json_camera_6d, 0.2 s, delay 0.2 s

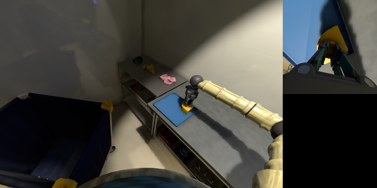R 389 81 946, 0 75 66, 99 9 -10, 15. Base. Head -5 42. Camera 767, 0 -74 -67
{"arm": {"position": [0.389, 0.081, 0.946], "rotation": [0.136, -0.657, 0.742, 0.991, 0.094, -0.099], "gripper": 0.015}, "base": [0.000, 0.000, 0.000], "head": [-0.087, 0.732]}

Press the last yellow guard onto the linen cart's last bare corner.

{"arm": {"position": [0.379, 0.019, 0.890], "rotation": [0.137, -0.691, 0.710, 0.991, 0.093, -0.100], "gripper": 0.000}, "base": [0.000, 0.000, 0.000], "head": [-0.088, 0.732]}
